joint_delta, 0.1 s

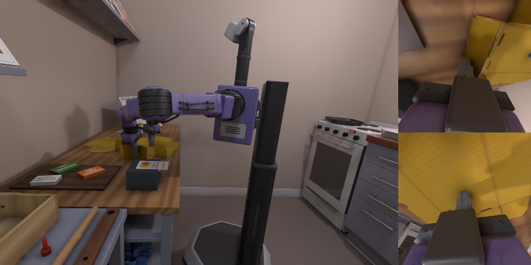R joints 80 17 88 75 -68 -100 9, 544 -29 15, 1 0 -100, 99 -15 1, 0. L joints 94 59 73 105 -60 -78 71, 493 218 40, 3 -24 -97, 10 -97 24, 0. Torso joints 681. Base. Camera -33 971 377, 26 -94 -23, -96 -28 7

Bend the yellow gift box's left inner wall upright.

R486495498487492510489501 L460497511484474521482501 B500500500
